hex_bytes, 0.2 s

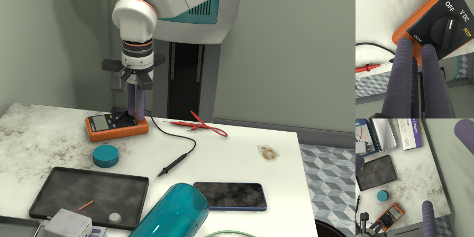R -357 171 654, -16 81 -56, -91 -35 -24, 116. L -67 531 790, 0 100 1, -98 0 18, 15. Camera 579, 3 57 82, 100 -5 0

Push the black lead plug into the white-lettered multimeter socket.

7F98047FB8008008000007F78047FD7F57FE800DEB
